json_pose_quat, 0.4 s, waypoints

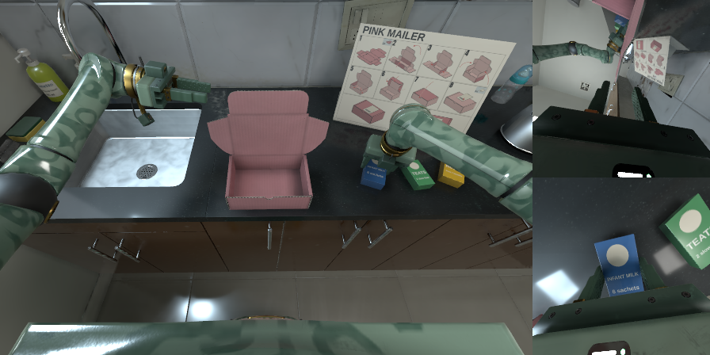R 537 -329 884, 22 -10 -97, -38 -92 1, 58. L 572 142 1111, -1 -99 -17, 99 2 -14, 40. Base. Head 0 54. Camera 125 0 1405, 58 0 -81, 0 -100 0
{"right": {"position": [0.537, -0.329, 0.884], "rotation": [0.028, 0.974, -0.193, 0.116], "gripper": 0.058}, "left": {"position": [0.572, 0.142, 1.111], "rotation": [0.419, 0.503, 0.576, -0.489], "gripper": 0.040}, "base": [0.000, 0.000, 0.000], "head": [0.000, 0.948]}

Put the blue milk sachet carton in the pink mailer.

{"right": {"position": [0.536, -0.315, 0.977], "rotation": [0.028, 0.976, -0.184, 0.117], "gripper": 0.048}, "left": {"position": [0.573, 0.142, 1.111]}, "head": [-0.001, 0.948]}
